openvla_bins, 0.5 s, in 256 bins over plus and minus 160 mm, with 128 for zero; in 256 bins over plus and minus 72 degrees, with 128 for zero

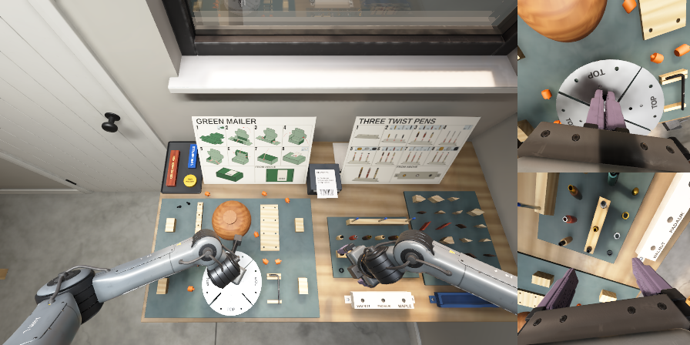R 299 296 768, 0 36 93, 51 80 -31, 94. L -90 326 812, 0 37 93, 88 45 -17, 8. Base. Head 0 69. Camera 1813, 0 -36 -93

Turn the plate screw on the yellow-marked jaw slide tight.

128 128 128 128 128 128 255 128 128 128 128 167 227 0 128 128 128 128 128
